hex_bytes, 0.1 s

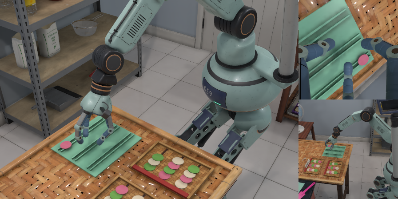R -188 769 871, -26 90 -34, -96 -21 18, 51, tips 0 -34 146, 29 17 146, -29 16 146. Base. Camera 853, 0 58 81, 100 0 0

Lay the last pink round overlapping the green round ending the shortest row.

7DE8EF84C7FF809803A43800800800800800800800800800800800800
